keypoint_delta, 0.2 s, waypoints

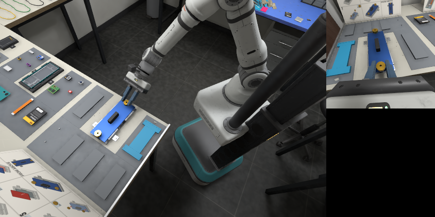R -119 651 434, -49 61 -63, -79 1 61, 26. Base. Camera 700, 6 85 52, 100 -7 0

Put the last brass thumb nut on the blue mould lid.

R500500500512500491488501509 B500500500
